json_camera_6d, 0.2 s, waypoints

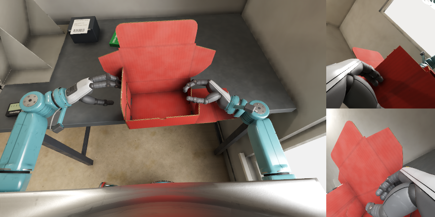R 88 -46 538, -98 21 2, -19 -93 33, 24, tips 25 32 123, 21 71 125, 6 71 125. L -166 -49 521, 80 8 60, -50 64 58, 69, tips 15 -5 125, 21 -89 126, 4 -89 125. Base. Camera 1368, 0 -50 -86
{"right": {"position": [0.088, -0.046, 0.538], "rotation": [-0.089, -0.318, -0.944, -0.187, -0.925, 0.330], "gripper": 0.024, "thumb": [0.025, 0.032, 0.123], "index": [0.021, 0.071, 0.125], "middle": [0.006, 0.071, 0.125]}, "left": {"position": [-0.166, -0.049, 0.521], "rotation": [0.336, 0.761, -0.555, -0.503, 0.643, 0.578], "gripper": 0.069, "thumb": [0.015, -0.005, 0.125], "index": [0.021, -0.089, 0.126], "middle": [0.004, -0.089, 0.125]}, "base": [0.000, 0.000, 0.000]}

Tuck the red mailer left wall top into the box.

{"right": {"position": [0.086, -0.036, 0.547], "rotation": [-0.077, -0.334, -0.940, -0.180, -0.922, 0.342], "gripper": 0.033, "thumb": [0.015, 0.022, 0.125], "index": [0.021, 0.071, 0.125], "middle": [0.004, 0.071, 0.125]}, "left": {"position": [-0.153, -0.057, 0.525], "rotation": [0.268, 0.806, -0.528, -0.562, 0.576, 0.594], "gripper": 0.069, "thumb": [0.015, -0.005, 0.125], "index": [0.021, -0.089, 0.125], "middle": [0.004, -0.089, 0.125]}, "base": [0.000, 0.000, 0.000]}
